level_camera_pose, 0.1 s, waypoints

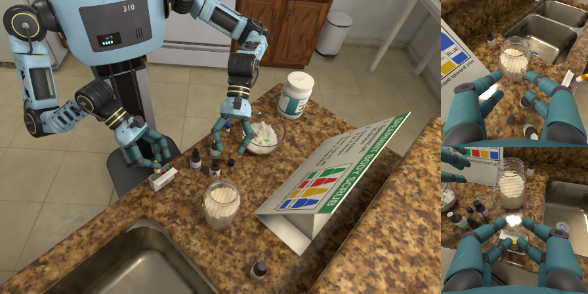R -125 626 417, 67 64 -38, -49 0 -87, 24, tips 19 -20 131, 19 20 131, -19 11 129, -19 -11 129. L 69 596 447, -10 64 -76, -99 0 13, 37, tips 19 26 131, 19 -27 131, -19 -27 131, -19 27 131. Base. Camera 1681, 6 80 60, 100 -7 0
R469656354567564462451500413024t500500500i500500500m500500500r500500500 L517649362490564424401500513037t500500500i500500500m500500500r500500500 B500500500

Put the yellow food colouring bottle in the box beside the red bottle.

R469660354567564462450500413024t500501500m500494498r500507497 L517649362490564424401500513036m500501499
